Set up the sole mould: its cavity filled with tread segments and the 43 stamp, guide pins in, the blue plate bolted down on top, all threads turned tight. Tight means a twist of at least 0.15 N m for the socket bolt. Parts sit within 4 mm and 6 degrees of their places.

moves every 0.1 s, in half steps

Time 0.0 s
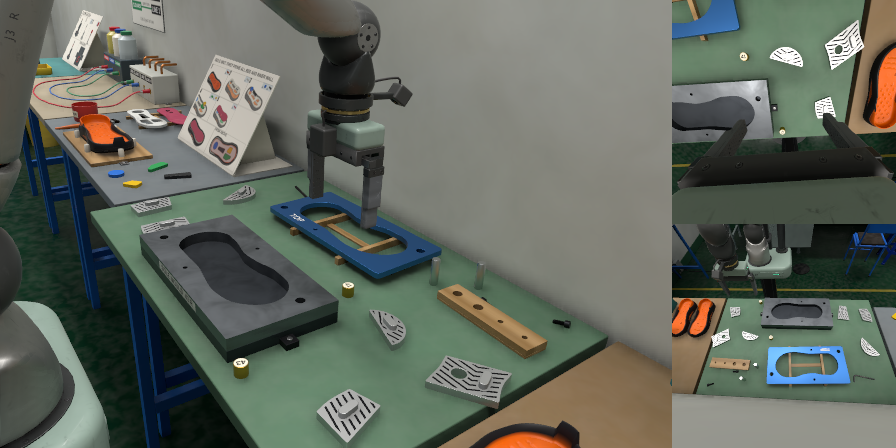C525 R503580432500600500559500419110e439480383

hold
R500504496
R502508488500498500500
R505524462500496500500
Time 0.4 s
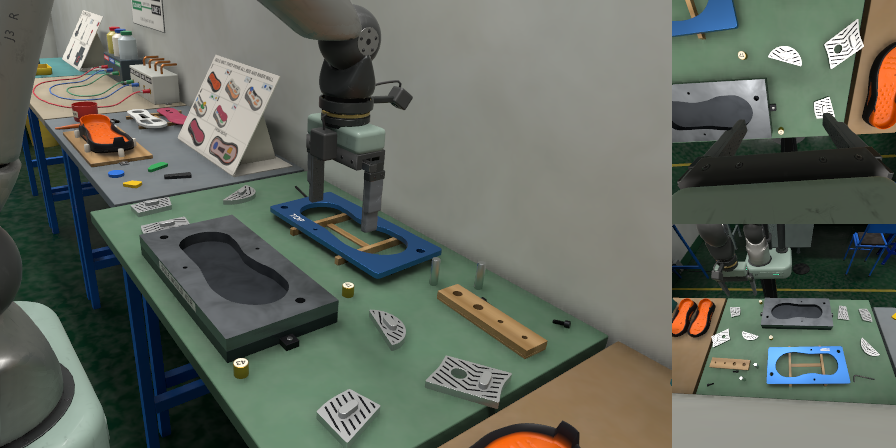C525 R504581430500600500560500420110e439480383

R507548432500492500460
R510570404500488500460
R514582384500484500460
R512588382500484500464
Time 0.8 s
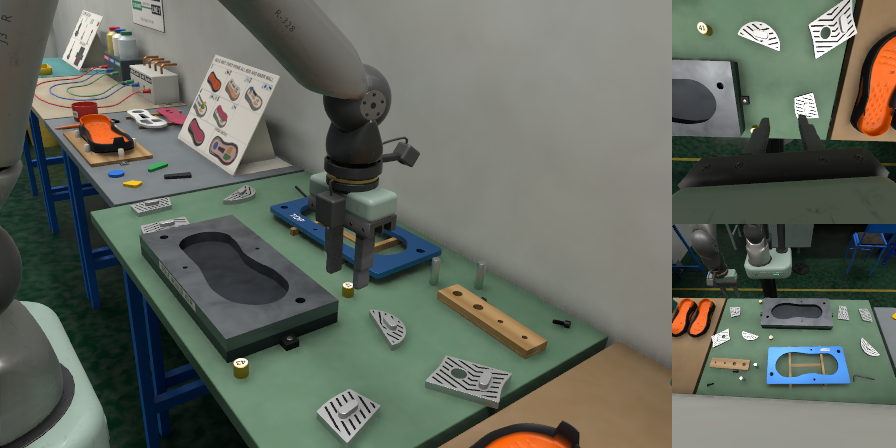C525 R506595411500600500567500425041e442480379

R512590394500486500500
R507592424500490500500
R505592456
R502584482498498498500
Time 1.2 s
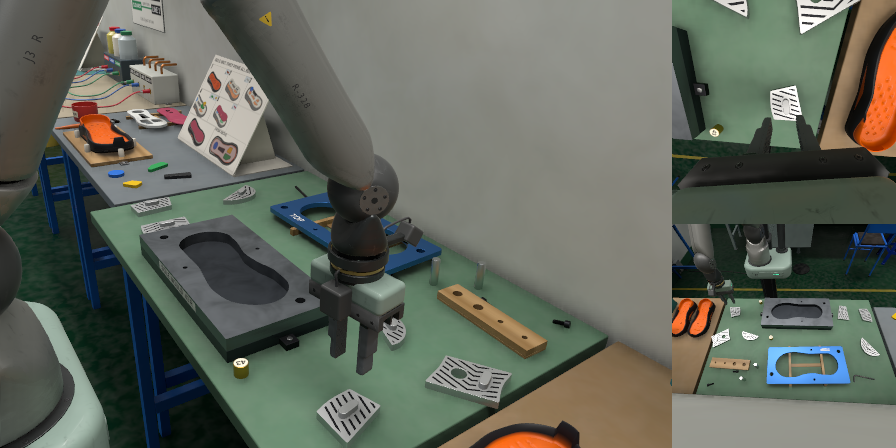C525 R508618394500600500572501431034e455485377

R500572494
R498550498
R500528500500500500500
R502510502
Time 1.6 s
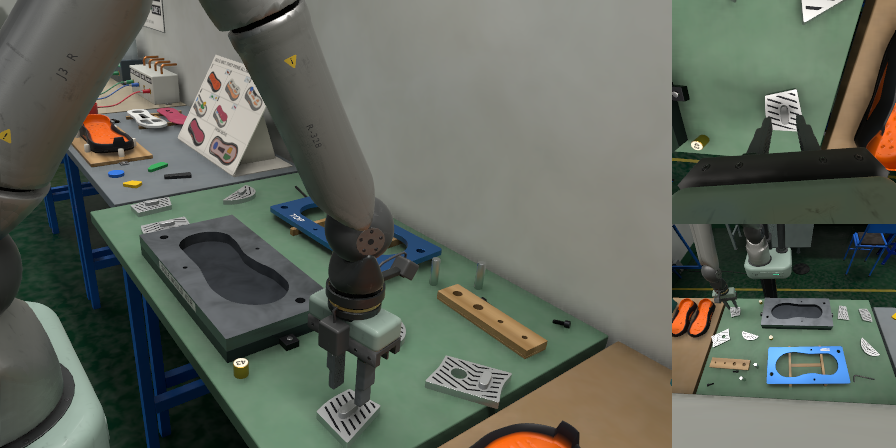C525 R508627393500600500572500431034e463491380

hold
R500500500
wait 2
R500508500
R500520498
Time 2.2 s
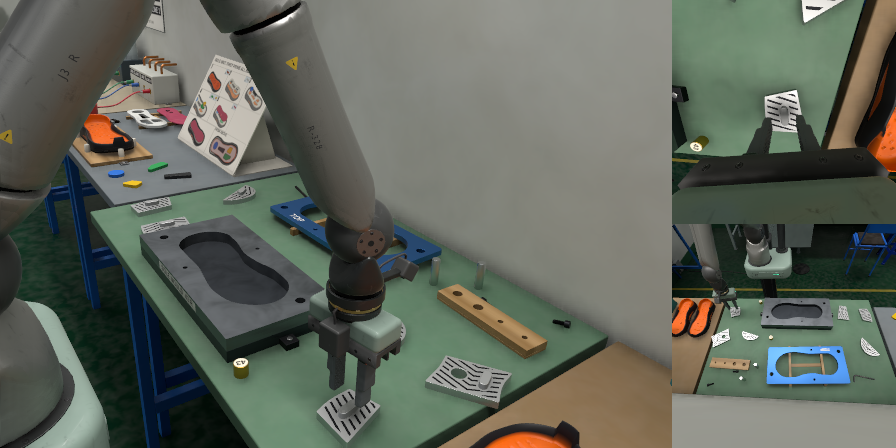C525 R508628393500600500572500431034e464491380

R500526498
R500526498
R500522500
R500516500
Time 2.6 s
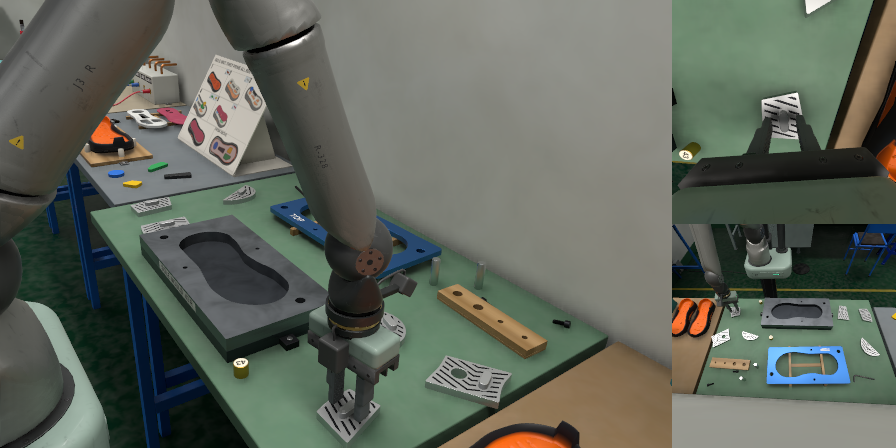C525 R508633393500600500572500431034e468494381

hold
R500502500
R500500500502500500466
hold
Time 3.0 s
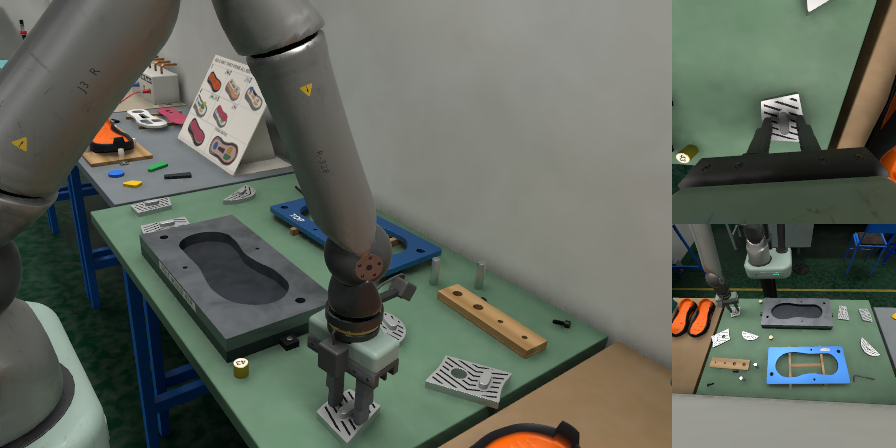C525 R508634393500600500572500431025e469495381

R500500500500500500500
hold
hold
hold
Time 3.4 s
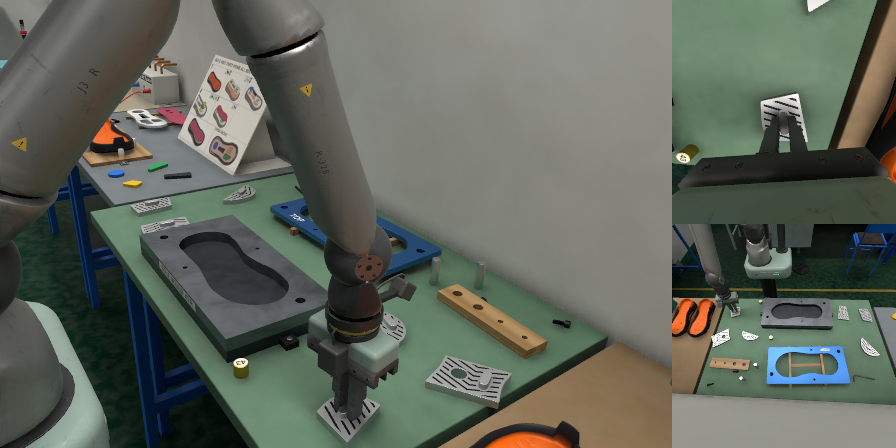C525 R508634393500600500572500431012e469495381

R496488506500496500500
R486474520500488500500
R465448547500472500500
R445428573500456500500
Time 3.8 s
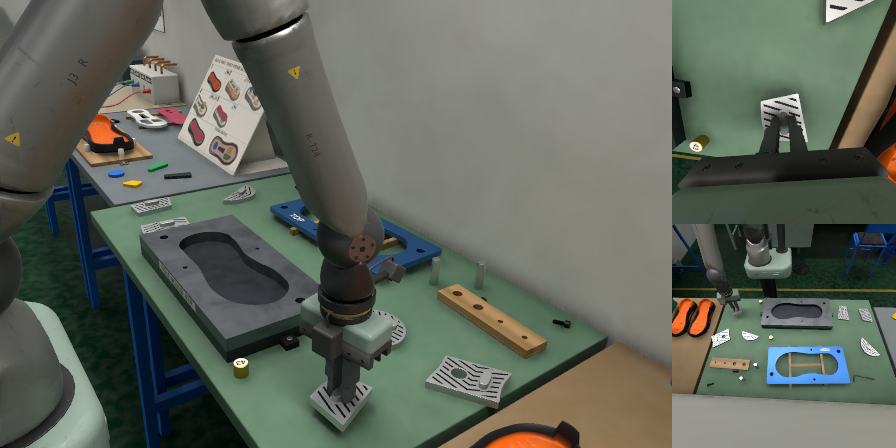C525 R504628398500600501579500439012e463491381

R428436595500444500500
R420458606500436500500
R418480610500434500500
R416494612500434502500
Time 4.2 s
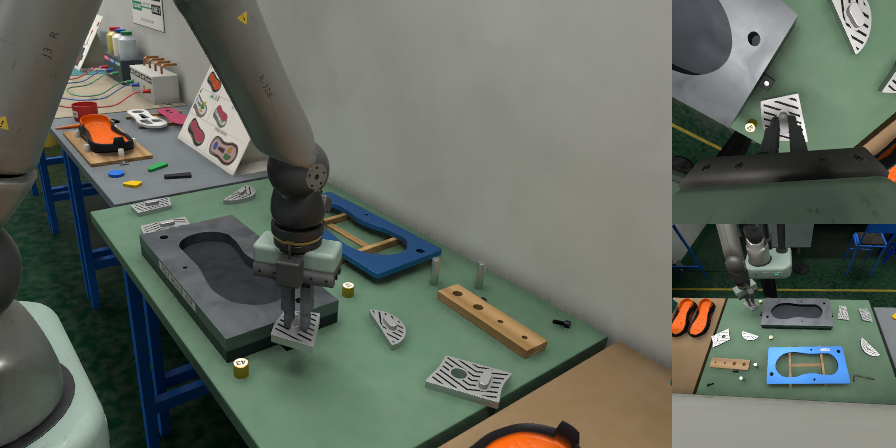C525 R490619417500600500597500475012e449485386

R416500612500434502500
R416500612500434500500
R418498608502434500500
R424500603502438502500
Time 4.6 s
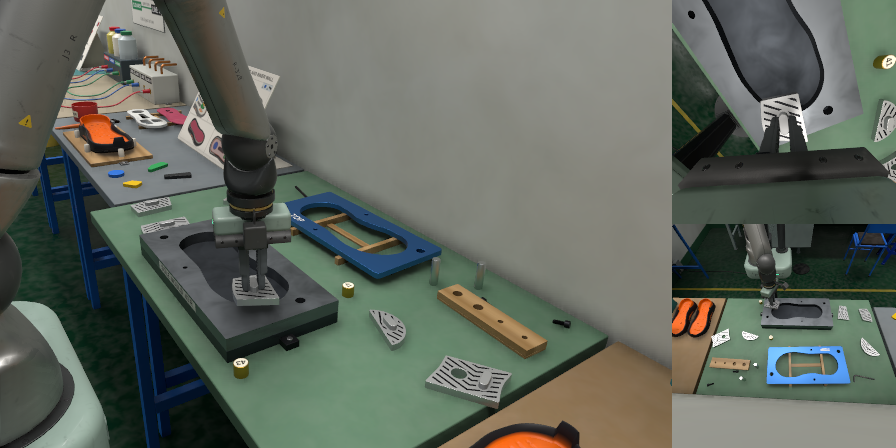C525 R469618445500600500595500532012e447487396

R438502583500452502500
R457504559500466500500
R477512530502480500500
R492516510
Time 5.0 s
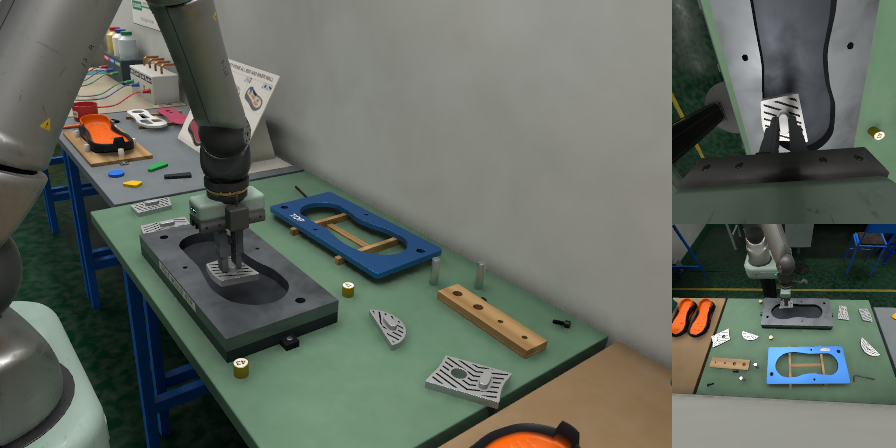C525 R459620458500600500582500557012e447490404

R500512502
R500504500
hold
hold
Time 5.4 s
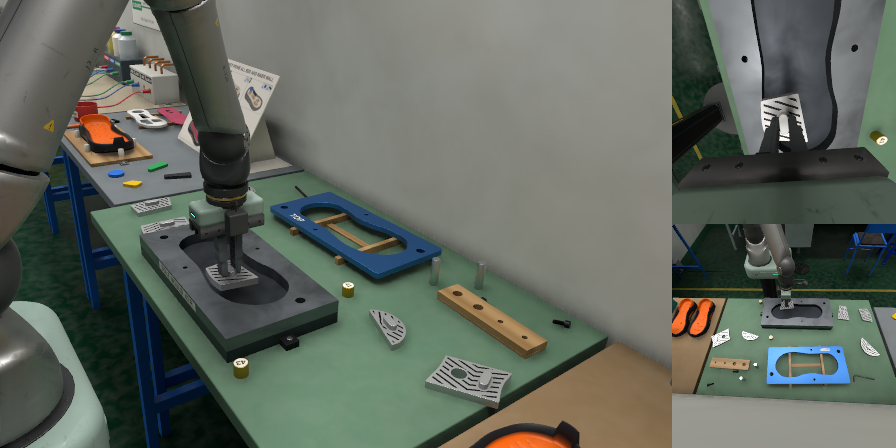C525 R458621458499600500582500557012e447491405

R502502498
R502506498
R502510498
R500512500
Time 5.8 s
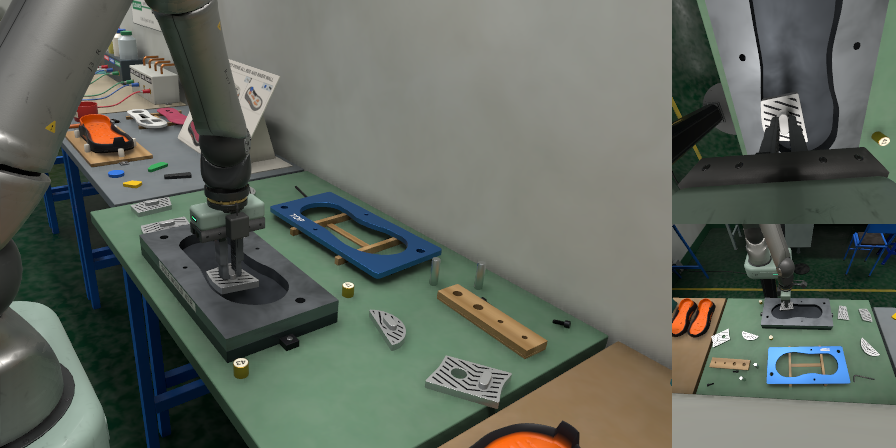C525 R459623458499600500582500557012e448491405

R498512498
R498512498
R498514500
R500518500
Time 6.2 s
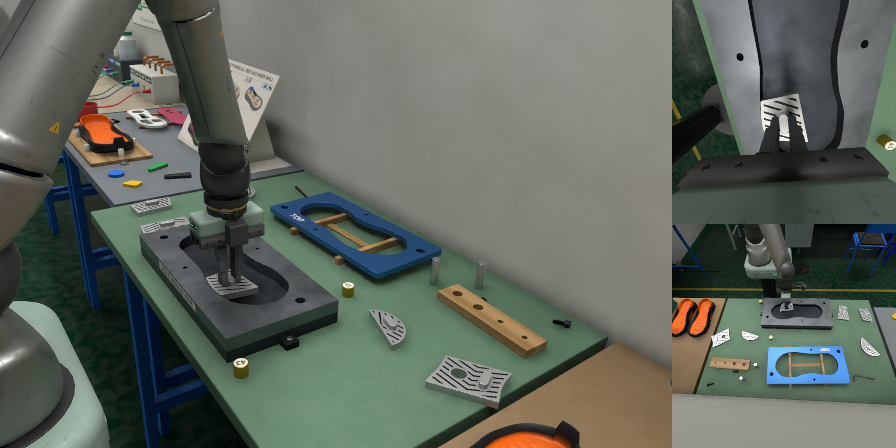C525 R458626458499600500582500557012e449493407

R500516500
R500512500
R500506500
R500502500
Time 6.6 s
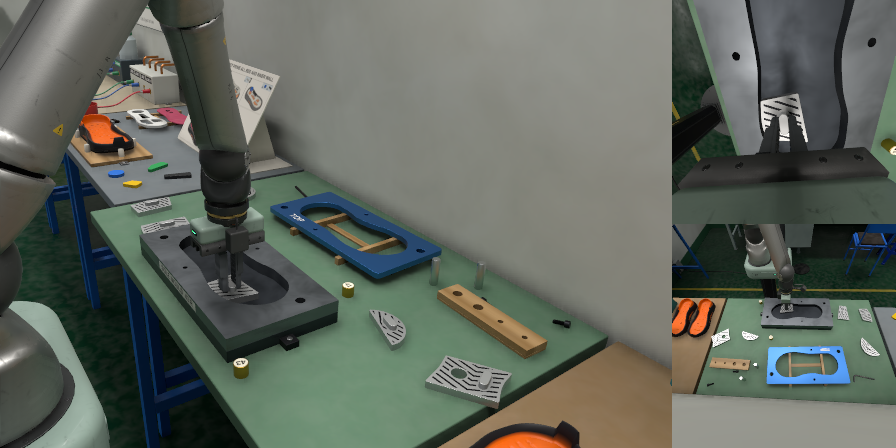C525 R458629458499600500582500557012e450494409

hold
hold
R500500500500500500510
R500500500500500500508
hold
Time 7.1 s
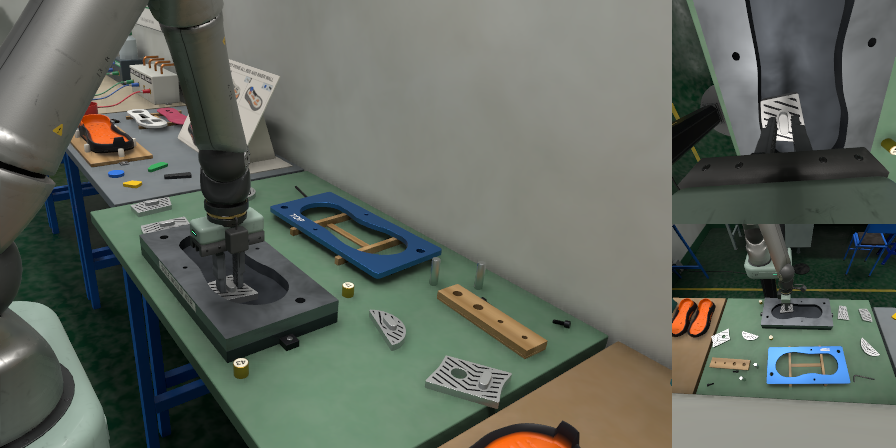C525 R458629458499600500582500557020e450494409

hold
R500492498
R502480498
R518468496500502500500
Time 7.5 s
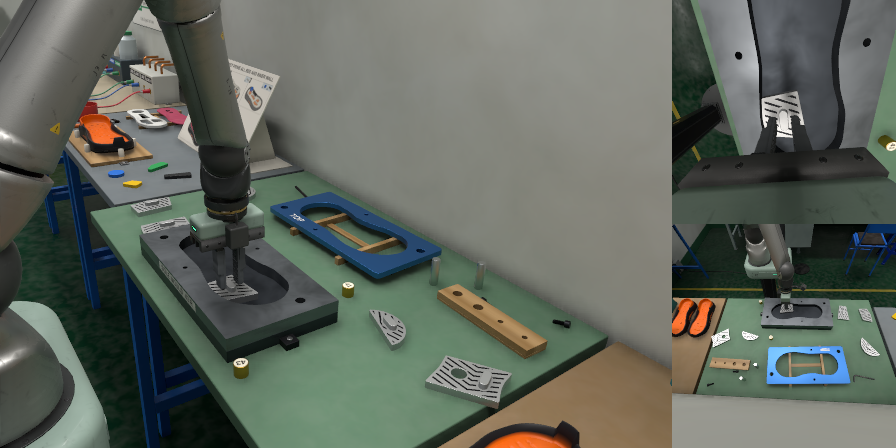C525 R459626458499600500582500557020e449493408

R544460491500504500500
R578466484500506500514
R611484474500508500500
R631498471500510500500
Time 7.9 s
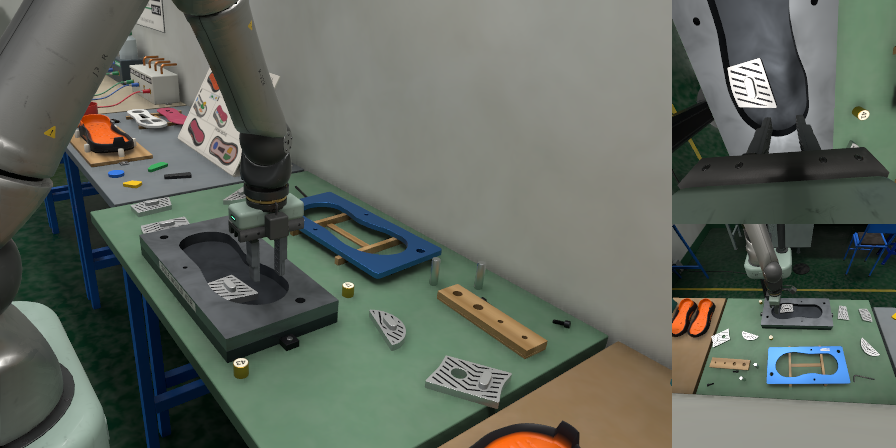C525 R479620453500600501585500552034e454492400

R637502469500512500500
R639500469498512498500
R639502467498510498500
R631512469500510500500
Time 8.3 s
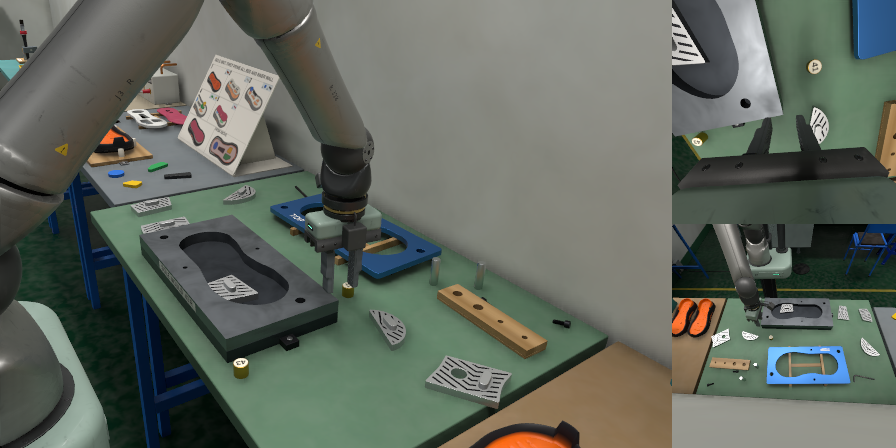C525 R509621446500600500589500545034e467498396

R619530472500510500500
R590534480500506498500
R552522489
R522510494500502498500
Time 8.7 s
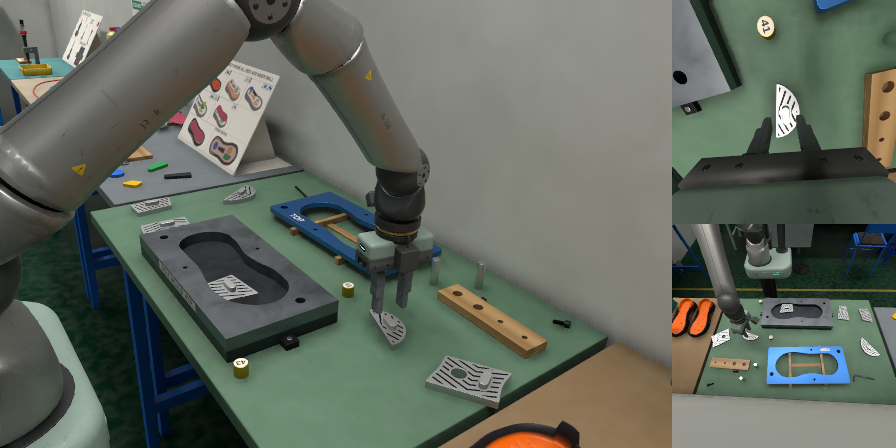C525 R525626442500600500591500542034e478507394

hold
hold
hold
hold
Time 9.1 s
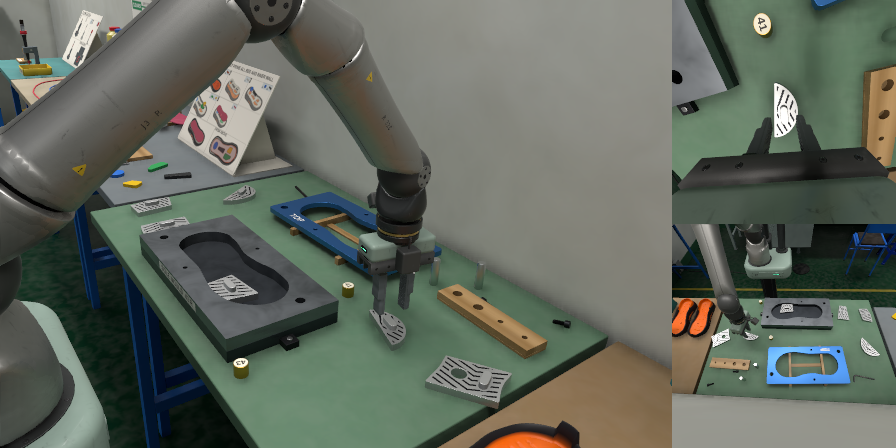C525 R526627442500600500591500541034e478508394

R500514500
R500526500
R500530500
R500526500502500500500
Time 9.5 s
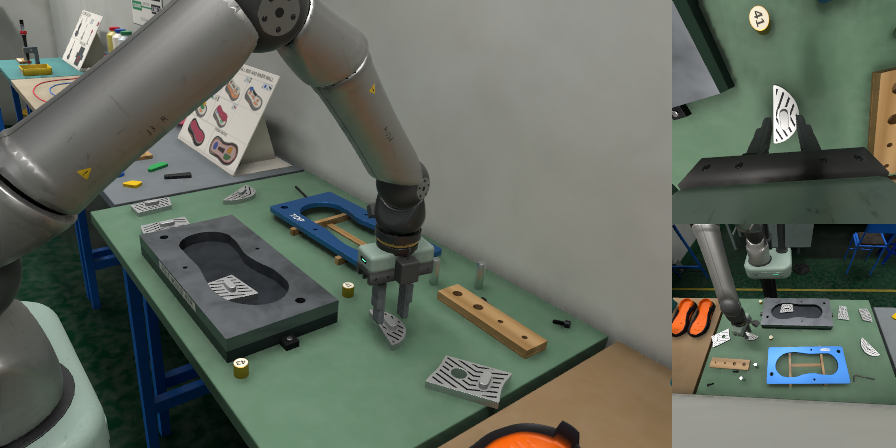C525 R526632442500600500591500541034e480510396

R500520500
R500512500
R500504502
hold
hold
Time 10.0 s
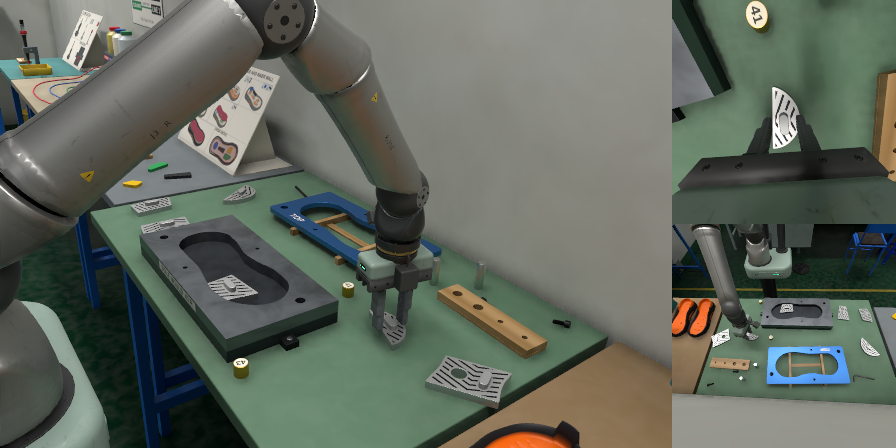C525 R526634442500600500591500541034e481512396

R500500500500500500466
hold
hold
hold
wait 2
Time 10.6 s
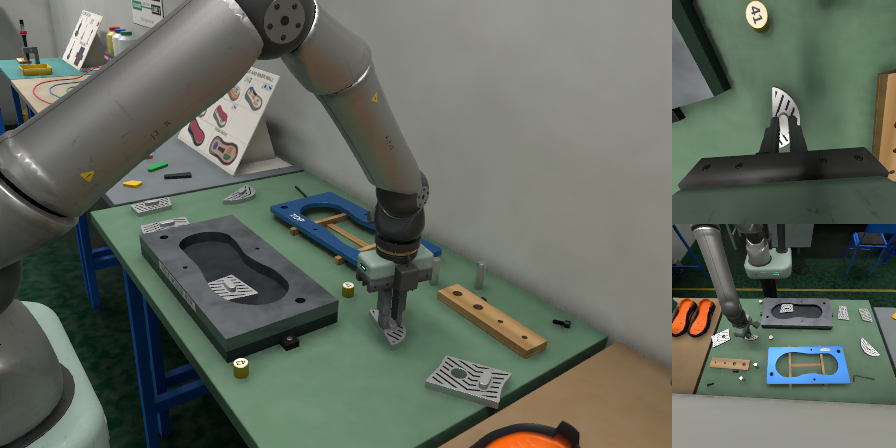C525 R526634442500600500591500541012e481512396

R492490504500496500500
R480474514500488500500
R453444531500472500500
R425422549500456500500
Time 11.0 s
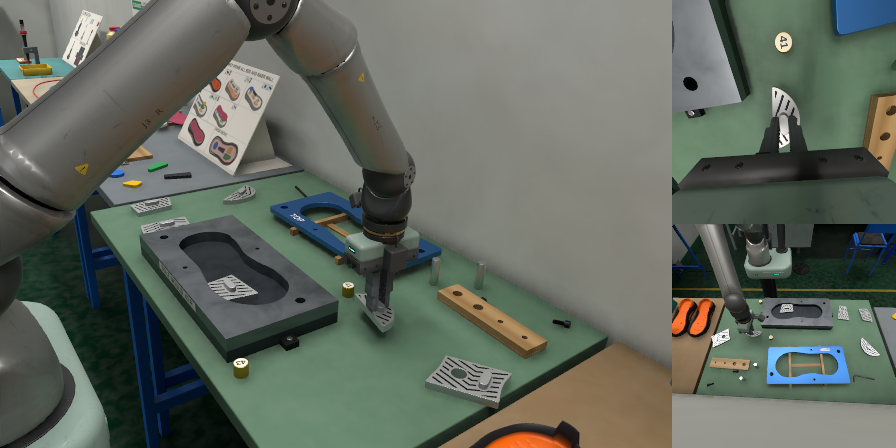C525 R518626447500600501584499555012e477507396

R401422566500444500500
R389440574498436500500
R384468576498432500500
R382488576500432500500
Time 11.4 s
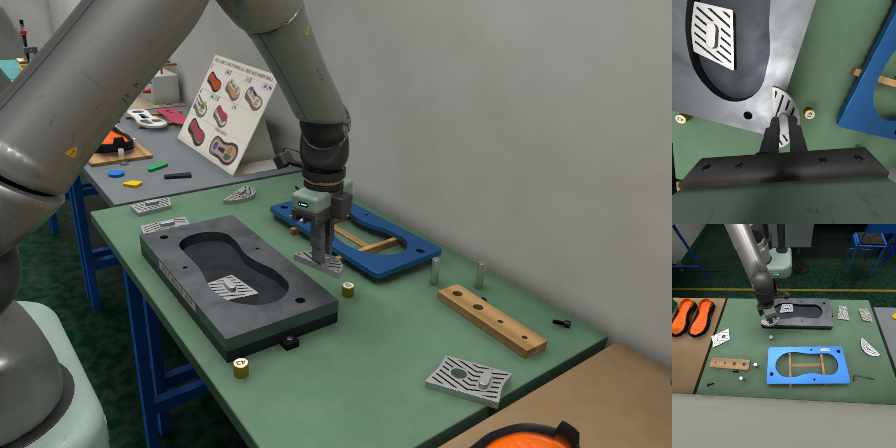C525 R494615463501600500548500588012e466499398

R382498576500434502500
R382500578500434502500
R384500578500434502500
R384500576502434500500
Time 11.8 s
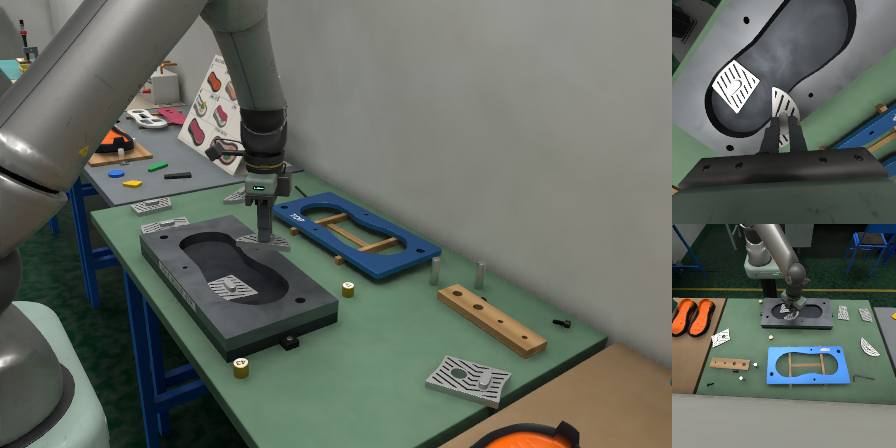C525 R468615480500600500499500600012e462500408

R384500576502432500500
R386504576500434500500
R397520568500440500500
R411534558500450502500
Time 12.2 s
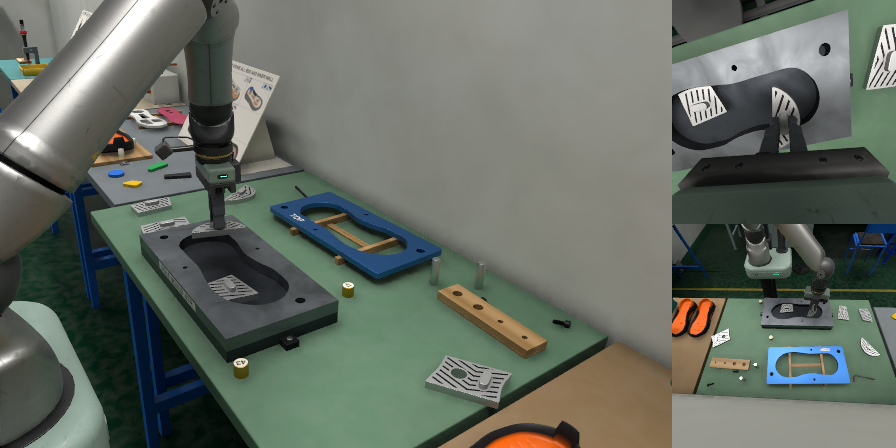C525 R447617494500600500457500590012e457507421

R441528539500468502500
R472516519502484500500
R490504506502494500500
hold
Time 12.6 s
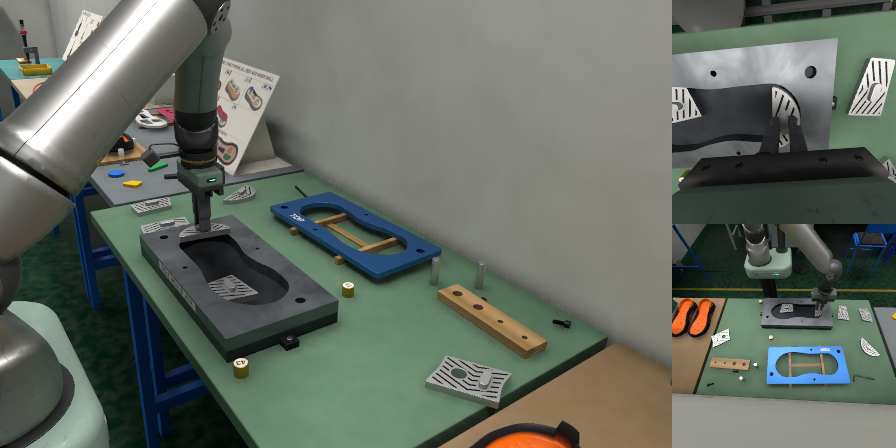C525 R438621500500600500443500582012e456512427

hold
hold
R500502500
R500508500
R500512500
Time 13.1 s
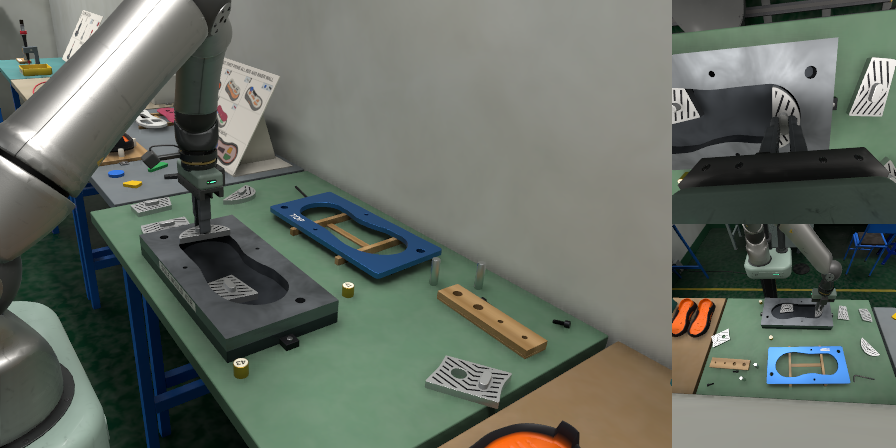C525 R438622500500600500443500582012e456512427

R500514500
R500512502
R498512502500498500500
R498514502
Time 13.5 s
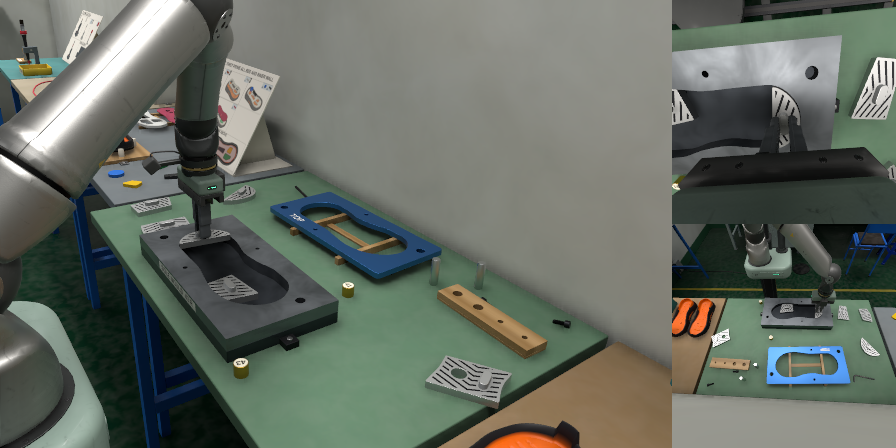C525 R438625500499600500442500582012e456514429

R500516500
R500516500
R500514500
hold
